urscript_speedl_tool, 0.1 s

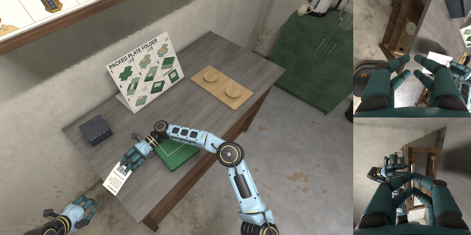R -217 795 290, -70 21 -68, 13 98 17, 0, tips 18 -4 130, 19 6 130, -19 5 130, -19 -5 130. L -329 795 138, 17 83 54, 24 -56 79, 7, tips 19 11 131, 19 -11 131, -19 -11 131, -19 11 131. Base. Camera 1745, 0 83 56, 100 0 0

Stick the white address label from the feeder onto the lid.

speedl(in_tool([0.001, 0.001, -0.005, 0.03, 0.00, 0.01]), a=5) # right
rq_move(255) # right
set_thumb([0.000, 0.000, 0.000]) # right
set_index([0.000, 0.000, 0.000]) # right
set_middle([0.000, 0.000, 0.000]) # right
set_ring([0.000, 0.000, 0.000]) # right
speedl(in_tool([-0.007, 0.003, -0.001, 0.00, 0.00, 0.00]), a=5) # left
rq_move(240) # left
set_thumb([0.000, 0.000, 0.000]) # left
set_index([0.000, 0.000, 0.000]) # left
set_middle([0.000, 0.000, 0.000]) # left
set_ring([0.000, 0.000, 0.000]) # left
set_base([0.002, -0.242, -0.41])
